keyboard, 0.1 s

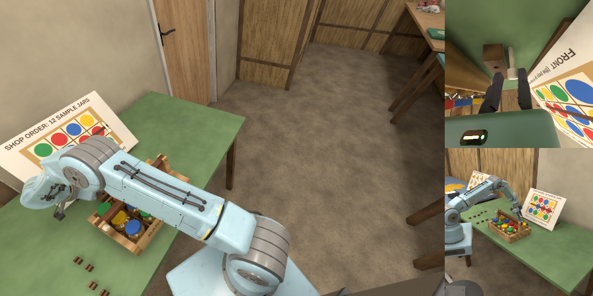R -524 694 394, 9 86 51, -98 0 18, 27. Base. Camera 752, 0 75 67, 100 0 0

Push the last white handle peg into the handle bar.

> x27
